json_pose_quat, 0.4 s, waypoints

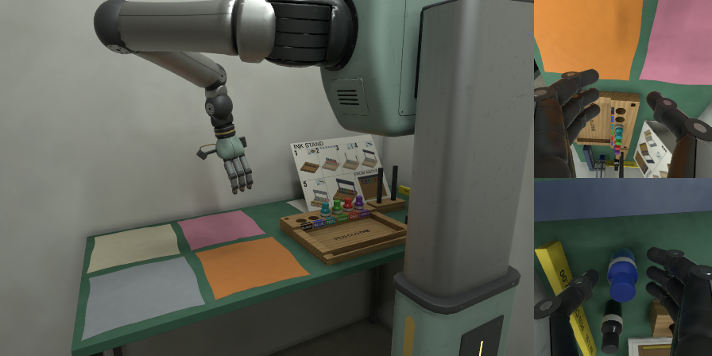R 350 -520 51, 0 0 -100, 0 100 0, 54, tips 0 -37 145, 23 35 146, 0 35 146, -23 35 146. L 445 224 214, 0 -17 -99, 100 -2 0, 54, tips 0 37 145, 23 -35 147, 0 -35 146, -23 -35 146. Base. Camera -478 554 490, 88 -41 -26, -43 -90 -3
{"right": {"position": [0.350, -0.520, 0.051], "rotation": [0.002, -0.001, -1.000, -0.002], "gripper": 0.054, "thumb": [0.000, -0.037, 0.145], "index": [0.023, 0.035, 0.146], "middle": [0.000, 0.035, 0.146], "ring": [-0.023, 0.035, 0.146]}, "left": {"position": [0.445, 0.224, 0.214], "rotation": [0.061, 0.711, 0.698, -0.062], "gripper": 0.054, "thumb": [0.000, 0.037, 0.145], "index": [0.023, -0.035, 0.147], "middle": [0.000, -0.035, 0.146], "ring": [-0.023, -0.035, 0.146]}, "base": [0.000, 0.000, 0.000]}

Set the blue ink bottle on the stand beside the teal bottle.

{"right": {"position": [0.347, -0.521, 0.053], "rotation": [0.004, 0.001, -1.000, -0.004], "gripper": 0.039, "thumb": [0.000, -0.029, 0.145], "index": [0.023, 0.027, 0.146], "middle": [0.000, 0.027, 0.146], "ring": [-0.023, 0.027, 0.146]}, "left": {"position": [0.445, 0.224, 0.213], "rotation": [0.056, 0.710, 0.699, -0.060], "index": [0.023, -0.035, 0.146]}}
